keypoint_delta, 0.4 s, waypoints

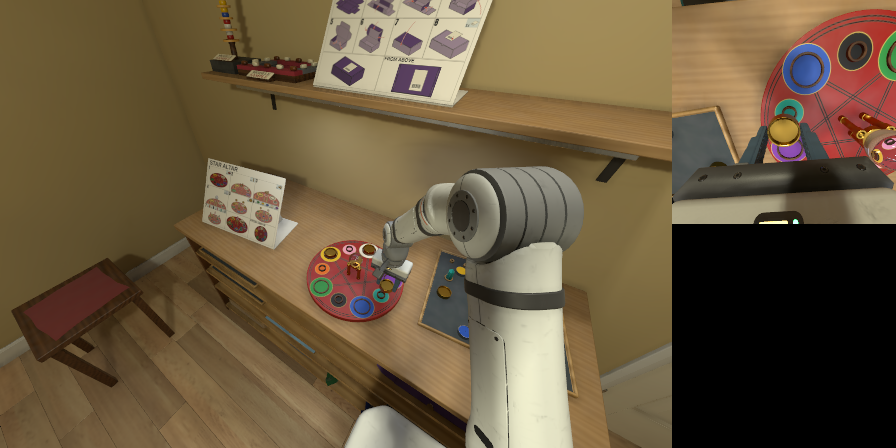R 166 655 460, 1 100 1, -84 0 55, 45. Base. Camera 743, 0 65 76, 100 0 0

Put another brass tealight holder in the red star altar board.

R347511526491500505507500495 B500500500
